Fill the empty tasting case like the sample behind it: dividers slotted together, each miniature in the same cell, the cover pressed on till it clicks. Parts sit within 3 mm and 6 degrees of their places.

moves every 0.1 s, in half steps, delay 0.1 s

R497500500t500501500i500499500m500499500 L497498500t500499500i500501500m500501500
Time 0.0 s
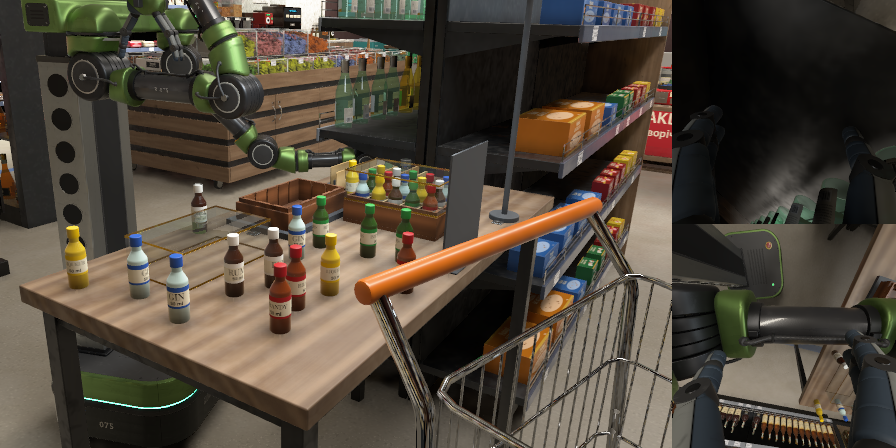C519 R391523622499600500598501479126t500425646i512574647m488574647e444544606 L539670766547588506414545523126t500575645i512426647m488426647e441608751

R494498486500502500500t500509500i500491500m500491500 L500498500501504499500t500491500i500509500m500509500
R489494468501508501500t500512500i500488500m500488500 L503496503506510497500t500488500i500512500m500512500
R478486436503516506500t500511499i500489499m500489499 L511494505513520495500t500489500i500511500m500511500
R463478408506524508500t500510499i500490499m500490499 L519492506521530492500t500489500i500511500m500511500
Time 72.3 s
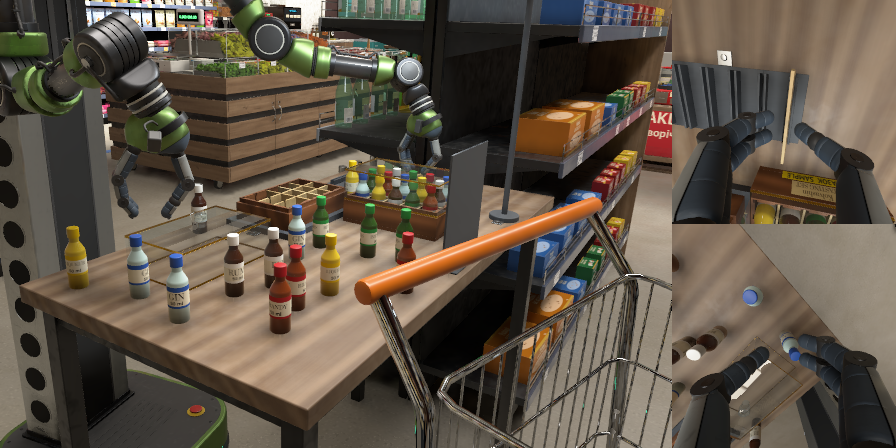C519 R433570469485599495406484470032t500475646i512524647m488524647e363532524 L556591634493599511584512447020t500519645i512482646m488482646e461512631

L496532499t500497500i500505500m500504500
L498522498t500497500i500505500m500504500
L498516498t500497500i500505500m500504500
Lt500497500i500505500m500504500
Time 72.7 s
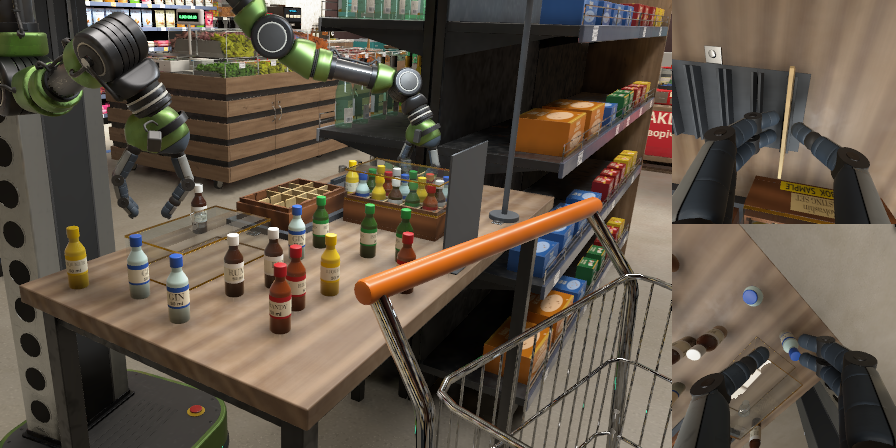C519 R433570469485599495406484470032t500475646i512524647m488524647e363532524 L556597633493599511584512447013t500516645i512487646m488485646e463511631

Lt500497501i500505500m500504500
Lt500497501i500505500m500504500
L496494501t500496500i500504500m500504500
L496478501t500495500i500503500m500504500
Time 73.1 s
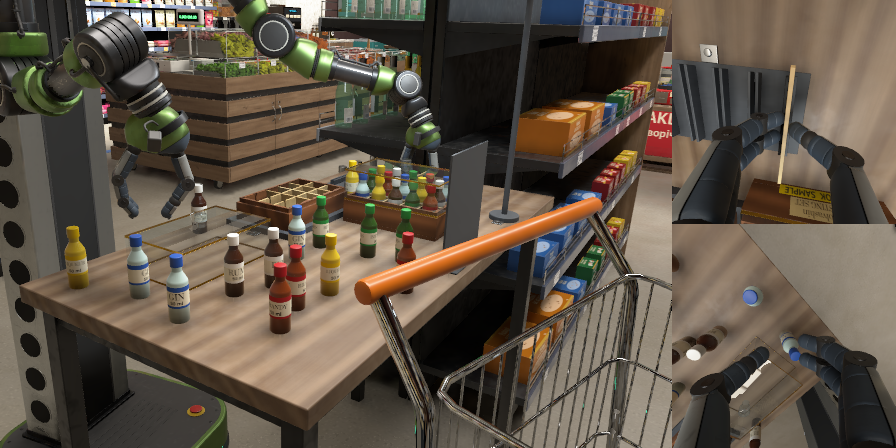C519 R433570469485599495406484470032t500475646i512524647m488524647e363532524 L556598633493599511584512447004t500513646i512493647m488490646e463511631

L496458501t500500499i500500499m500505500
L498424500t500495498i500506498m500503499
L493396497500502500500t500486493i500513494m500509495
L484378490500508500500t500477488i500519491m500515492
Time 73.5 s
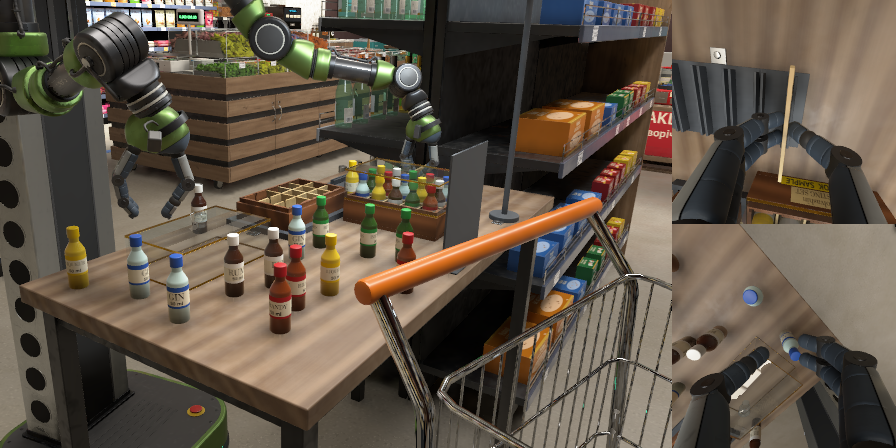C519 R433570469485599495406484470032t500475646i512524647m488524647e363532524 L556592633493599511584512447001t500512646i512493647m488493647e461513631

L467380478500516500500t500476486i500519490m500517491
L446398463500526502500
L428420450500536502500m500517491
L417446441501542504500t500478488
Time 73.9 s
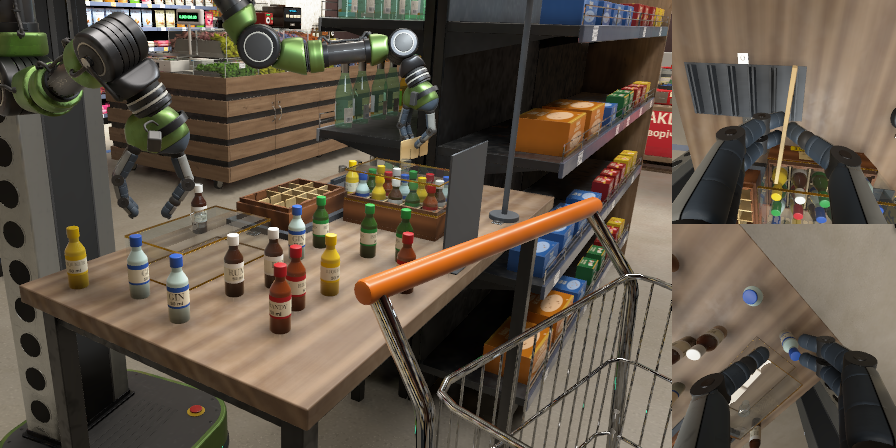C519 R433570469485599495406484470032t500475646i512524647m488524647e363532524 L550569629495599512578511438000t500509644i512495646m488494646e451519629

L414464437501544504500
L412480436499546504500
L412490436499546504500
L412498436499546504500
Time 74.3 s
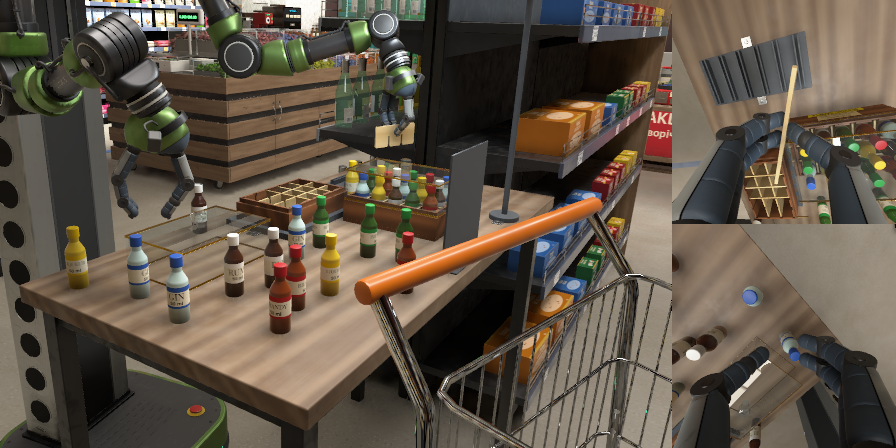C519 R433570469485599495406484470032t500475646i512524647m488524647e363532524 L537563620497599513561512422000t500509644i512495646m488494646e443524626

L414500435500546502500
L414500437498546502500
L412500438498546502500
L412500438499546504500
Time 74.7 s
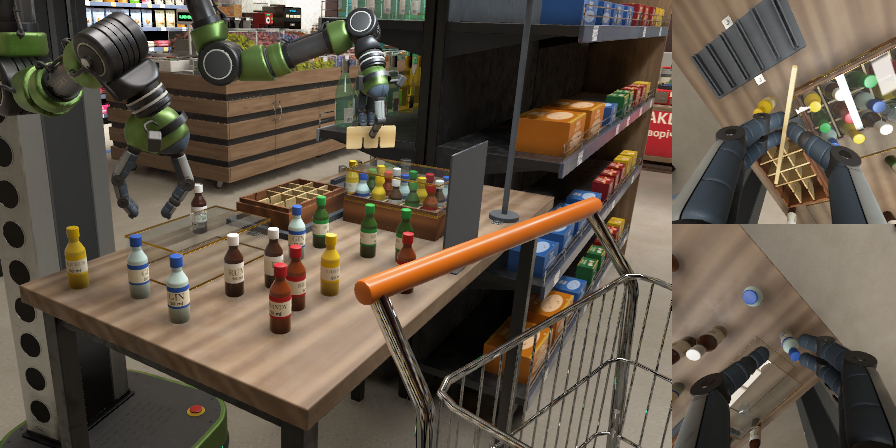C519 R433570469485599495406484470032t500475646i512524647m488524647e364532524 L522563608500599514537513408000t500509644i512495646m488494646e432528624

L412500438501544504500
L414500437501544504500
L415500439498544502500
L415500439498546502500
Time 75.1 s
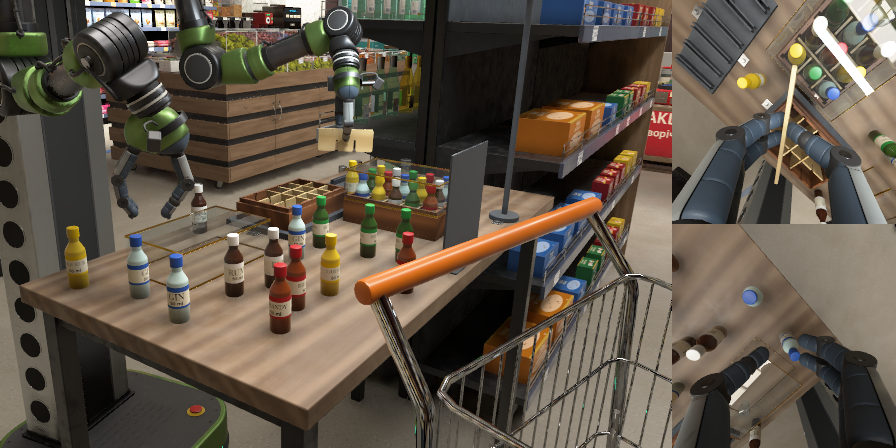C519 R433570469485599495406484470032t500475646i512524647m488524647e364532524 L506563597502599514510514401000t500509644i512495646m488494646e422530623

L415500439498546502500
L412500438501544504500
L412504438499544504500
L415512439499544504500
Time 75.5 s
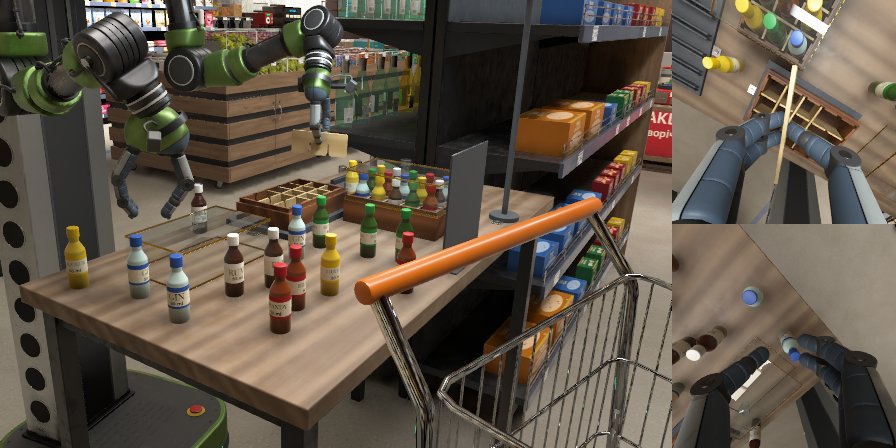C519 R433570469485599495406484470032t500475646i512524647m488524647e364532524 L491563586505599513481513403000t500509644i512495646m488494646e414531623

L417526441498544502500
L424550446498540502500
L433572453498534502500i500520489
L455576470500524502500
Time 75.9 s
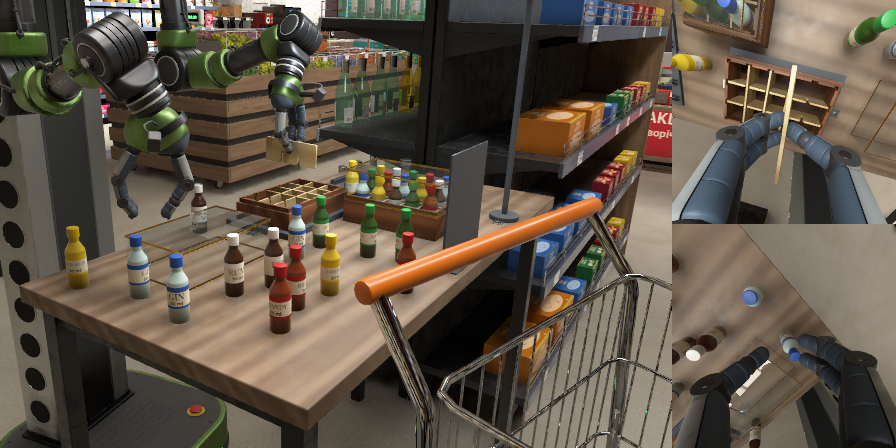C519 R433570469485599495406484470032t500475646i512524647m488524647e364532523 L475569573507599511454513412000t500509644i512495646m488494646e406532625

L478564485
L493538497
L498516500498500500500
hold
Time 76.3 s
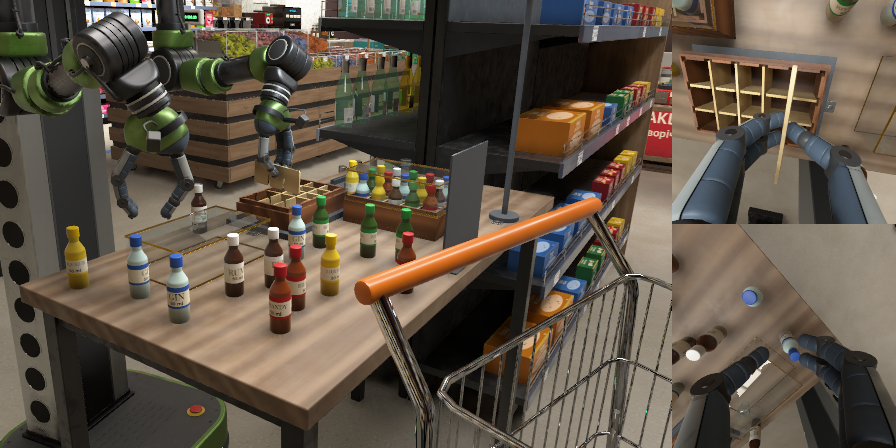C519 R433570469485599495406484470032t500475646i512524647m488524647e364532523 L471579570507599511447513416000t500509644i512495646m488494646e405532626

hold
hold
L497512505500496500500
L497526507500492498500
